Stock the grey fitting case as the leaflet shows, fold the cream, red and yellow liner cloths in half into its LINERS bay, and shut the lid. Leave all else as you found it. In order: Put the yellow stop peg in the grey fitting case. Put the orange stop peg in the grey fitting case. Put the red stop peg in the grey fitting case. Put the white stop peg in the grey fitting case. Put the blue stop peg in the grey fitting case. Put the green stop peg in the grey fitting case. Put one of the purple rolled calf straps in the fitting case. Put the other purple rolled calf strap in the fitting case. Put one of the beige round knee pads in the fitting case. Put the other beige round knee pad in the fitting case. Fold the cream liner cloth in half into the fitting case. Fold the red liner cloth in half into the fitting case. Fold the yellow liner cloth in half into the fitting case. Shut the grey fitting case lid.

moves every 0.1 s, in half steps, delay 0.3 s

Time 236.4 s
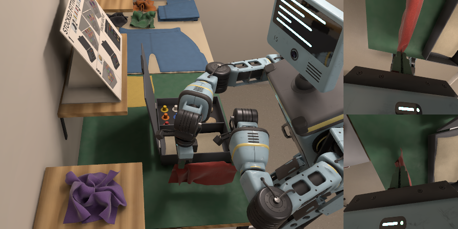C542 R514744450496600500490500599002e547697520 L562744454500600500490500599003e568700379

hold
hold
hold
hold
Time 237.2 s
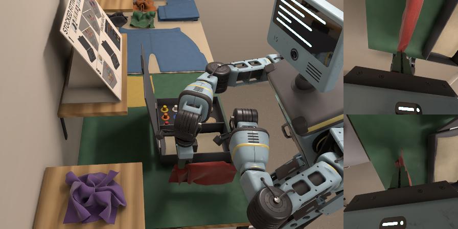C542 R514744450497600500490500599002e547697520 L562744454500600500490500599003e568700379

R492502538 L496502539
R494502539 L495502541
R495502544 L496502542
R493502548 L496502548
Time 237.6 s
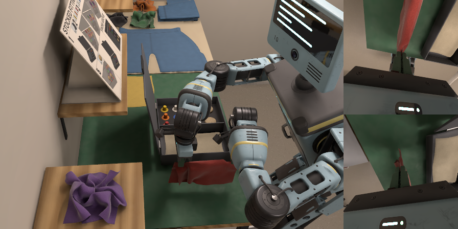C542 R514744453496600500490499599002e545697524 L562745457500600500490500599003e566700382

R491504552 L495504554
R491504557 L495506556
R490506560 L495506559
R492508562 L494506562
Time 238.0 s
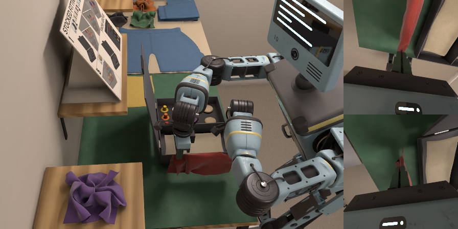C542 R512745462496600500490500599002e542698534 L560745467500600500490500599003e561699391

R493508560 L494508562
R493510560 L496510561
R492512559 L496512558
R494514555 L496514555e492500553
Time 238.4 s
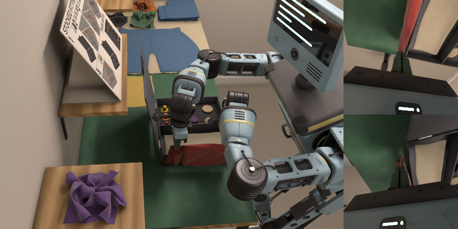C542 R510746475496600500490500599002e541699547 L559746480500600499490501599003e556699404

R494516549 L497518549
R494520546 L496520545
R495520541 L496520539
R495522535 L498522535
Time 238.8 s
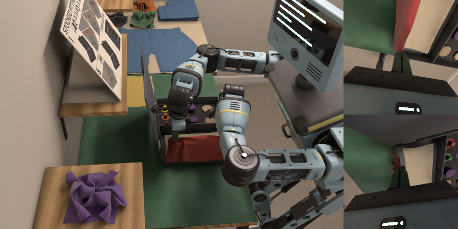C542 R509749488497600500490500599002e541701559 L558749493500600499490501599003e554700417

R496520532 L498522533
R496518527 L499518527
R497510515 L500510516
hold
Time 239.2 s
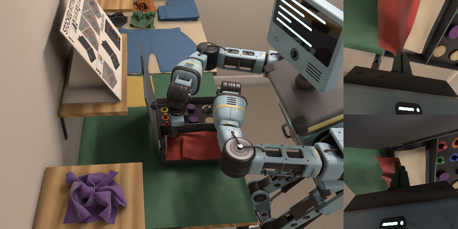C542 R508753497497600500490500599002e542703567 L557753502500600499490501599003e553702425

hold
hold
R498500501 L500500500
hold
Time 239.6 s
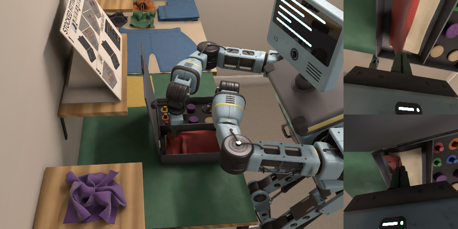C542 R508756500497600500490500599002e543705571 L556756506500600499490501599003e553704429

hold
hold
R499506508 L499506508
R498512520 L500512518
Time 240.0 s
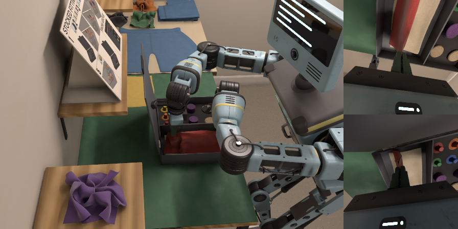C542 R508756500497600500490500599002e543705571 L556756505500600500490500599003e553704429

R498518525 L501518526
R496520527 L497520528
R497524528 L497524528
R499526530 L499528530
R497530531 L497532531
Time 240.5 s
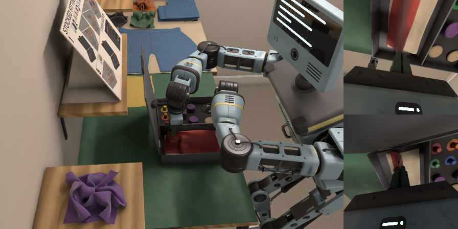C542 R508758504497600500490500599002e543706574 L556758509500600499490501599003e553705432

R497534531 L497534531
R497536528 L499534530
R496536524 L498534525e506512526
R497532521 L498532520
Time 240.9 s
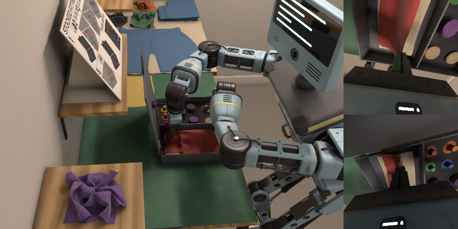C542 R507764510497600500490500599002e545709579 L555764515500600499490501599003e554708439

R498530517 L500530516
R499526514 L500526513
R498522510e504502507 L499522511
R498512504 L499514506
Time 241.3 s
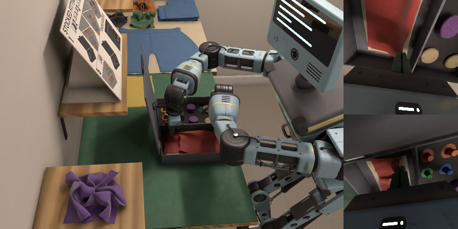C542 R506772516497600500490500599002e547712583 L555771521500600499490501599003e555712444

R498504501
hold
L500502500
hold
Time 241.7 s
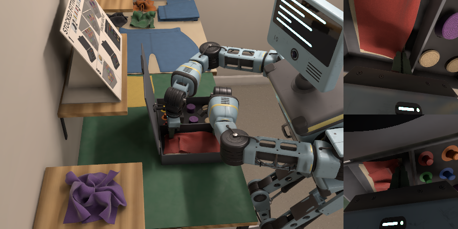C542 R506776518497600500490500599002e548713584 L555776523500600500490500599003e556714447

hold
R500502500500500500516 L502502499502500499515
hold
hold
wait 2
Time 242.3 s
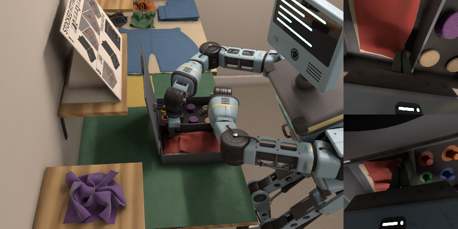C542 R506776518497600500490500599011e548713584 L555776523500600500490500599004e556714447

hold
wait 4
R499480498 L500482500
R499460498 L500464500
R499450498 L499452498
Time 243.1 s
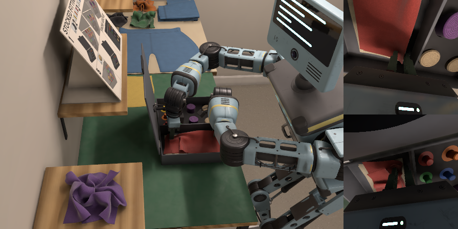C542 R506776518497600500490500599018e548713584 L555776523500600500490500599018e556715446

R502454496 L500446497
R506460482 L502444490e495464491
R509466464 L504446483
R510476455500500500500 L506454476
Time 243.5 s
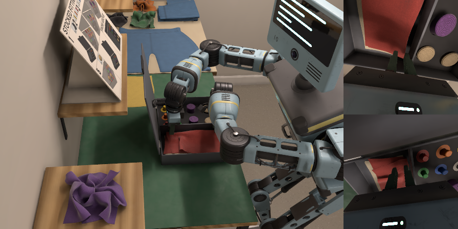C542 R506768518497600500490500599018e548710585 L555768523500600500490500599018e556711446

R508486457 L506466476
R507496474 L503480487
hold
L501500502
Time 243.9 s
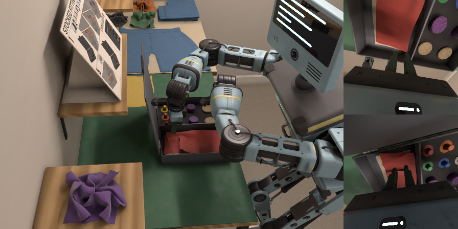C542 R508761510496600500490500599018e546707580 L556757519500600501490499599018e555705442

hold
hold
hold
R500500500500500500495 L501494476
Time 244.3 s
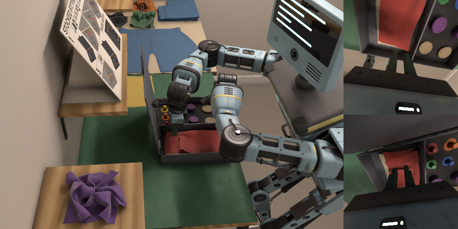C542 R509761508497600500490500599018e545707578 L556756518500600500490500599018e554704441

L501486452
R499500498500500500496 L500482438
L499482433
R500500500500500500497 L495482426
R502500499 L493484420e503486422
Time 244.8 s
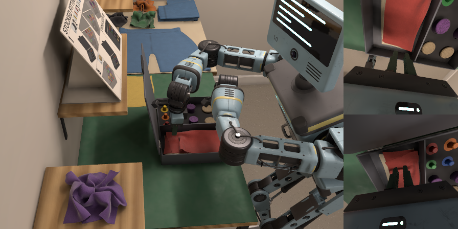C542 R509761508497600500490500599013e545707578 L556754513500600500490500599018e554703436

R500504487498500507500 L491488411
R499510474499500514500 L486492405
R499518467498500520500 L479496400
R497520466498500525500 L471496399
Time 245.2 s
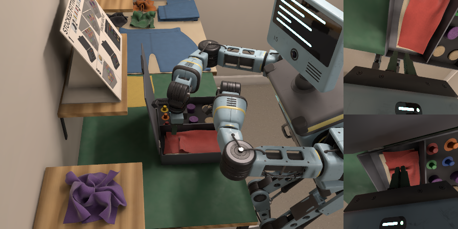C542 R509761508497600500490500599003e545707578 L556750497500600501490499599018e553701420

R497526471497500528500 L463496403497500500500
R496532477497500528500 L459496407
R498534486498500525500 L454498413
R501532492497500521500 L452500420
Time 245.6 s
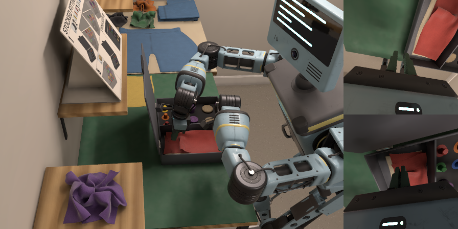C542 R508765502482598498490500599003e544708576 L551749475500600501490499599018e558702398

R499528496498500517500 L455500431e527496454
R499526498500500513500 L459500438e523496462
R500514500499500508500 L461500447e520496471
R500506500 L464498454e515498480
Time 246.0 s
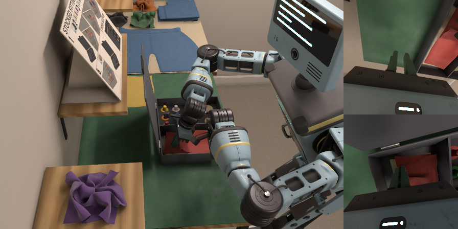C542 R508771498464593496490500599003e544712575 L542748456500600500490500600018e565703383

R500500500 L477498472
hold
hold
hold
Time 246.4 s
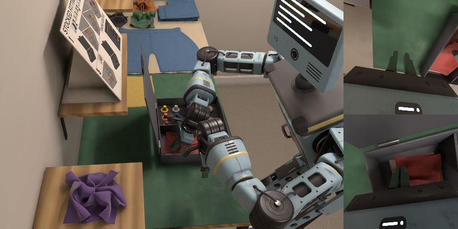C542 R508775498457590496490500600003e545714576 L533748444500600500490500600018e569702376

hold
R500504500
R500508500
R500510500
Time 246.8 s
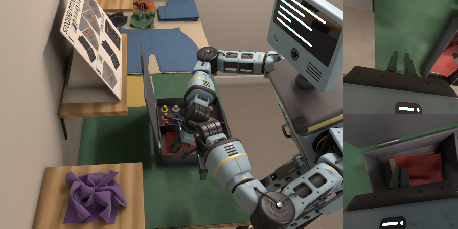C542 R508775498458591496490500600003e545715576 L532748443500600500490500599018e570702376

R500510500
hold
hold
hold
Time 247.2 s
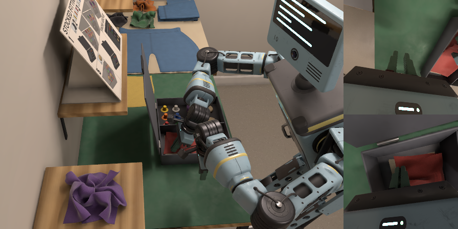C542 R508776498458591496490500600003e545715575 L532748443500600500490500599018e570702376

R494502499
R490502501
R487500500
R485500497
R485502497
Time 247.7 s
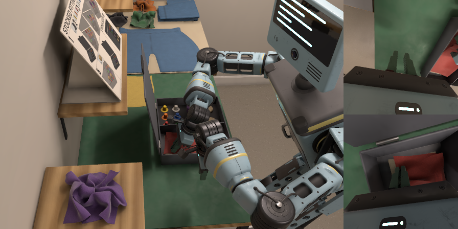C542 R508777498458591496490500600003e545716575 L532748443500600500490500599018e570702376

R489502499
hold
hold
hold
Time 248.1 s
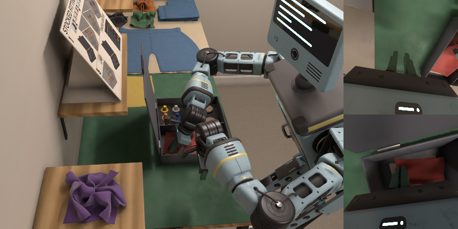C542 R505777497458591496490500600003e544716574 L532748443500600500490500599018e570702376

hold
R494502499
R492502499
R489502499
R486502499
R486502499
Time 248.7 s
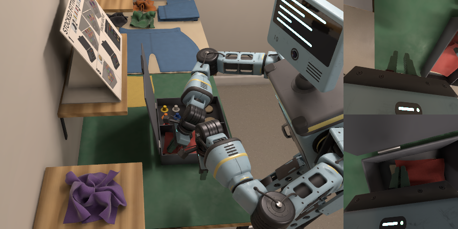C542 R504777497458591496490500600003e544716574 L532748443500600500490500599018e570702376

R486502499
R487502500
R489502499
hold
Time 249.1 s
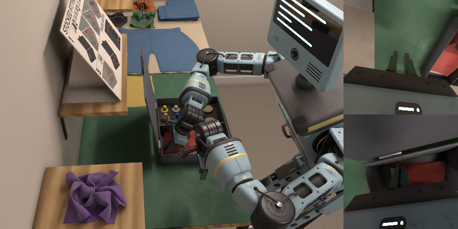C542 R501777497458591496490500600003e544716573 L532748443500600500490500599018e570702376

hold
hold
R501482502
R504462502499500496500
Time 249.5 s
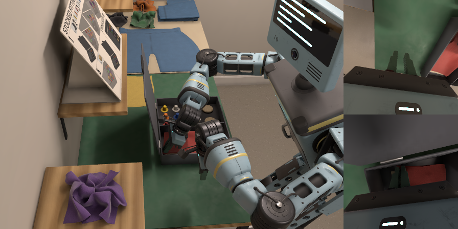C542 R499777497458591496490500600003e544715573 L532748443500600500490500599018e570702376

R519448507500500484500
R534442516503500472500
R542442522503500466500
R545448525503500466500
